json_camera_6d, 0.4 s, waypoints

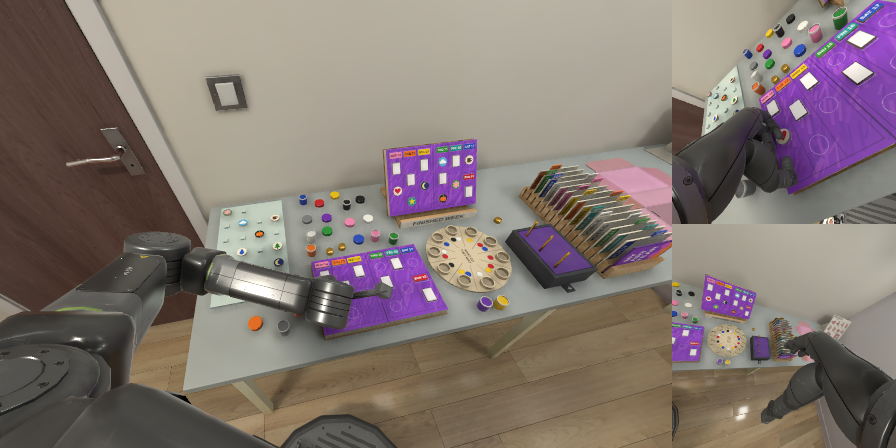R 426 -71 146, 1 69 73, 34 -68 64, 96, tips 15 -12 123, 21 106 124, 4 106 125, -13 107 122, -28 104 102. L -13 204 653, 2 75 66, 21 65 -73, 17, tips 17 -24 106, 17 -69 108, 6 -43 74, -10 -40 67, -22 -39 60. Base. Head 20 46. Camera 643, -1 -69 -72
{"right": {"position": [0.426, -0.071, 0.146], "rotation": [-0.939, -0.244, 0.243, 0.344, -0.684, 0.643], "gripper": 0.096, "thumb": [0.015, -0.012, 0.123], "index": [0.021, 0.106, 0.124], "middle": [0.004, 0.106, 0.125], "ring": [-0.013, 0.107, 0.122], "little": [-0.028, 0.104, 0.102]}, "left": {"position": [-0.013, 0.204, 0.653], "rotation": [0.978, -0.152, 0.143, 0.208, 0.646, -0.735], "gripper": 0.017, "thumb": [0.017, -0.024, 0.106], "index": [0.017, -0.069, 0.108], "middle": [0.006, -0.043, 0.074], "ring": [-0.010, -0.040, 0.067], "little": [-0.022, -0.039, 0.060]}, "base": [0.000, 0.000, 0.000], "head": [0.354, 0.795]}

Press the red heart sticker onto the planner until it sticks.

{"right": {"position": [0.426, -0.071, 0.147], "rotation": [-0.939, -0.247, 0.241, 0.345, -0.681, 0.645], "gripper": 0.096, "thumb": [0.015, -0.012, 0.123], "index": [0.021, 0.106, 0.124], "middle": [0.004, 0.106, 0.125], "ring": [-0.013, 0.107, 0.122], "little": [-0.028, 0.104, 0.102]}, "left": {"position": [-0.013, 0.211, 0.659], "rotation": [0.978, -0.152, 0.143, 0.208, 0.646, -0.735], "gripper": 0.017, "thumb": [0.017, -0.024, 0.106], "index": [0.016, -0.070, 0.107], "middle": [0.006, -0.044, 0.074], "ring": [-0.010, -0.040, 0.067], "little": [-0.021, -0.039, 0.059]}, "base": [0.000, 0.000, 0.000], "head": [0.347, 0.791]}
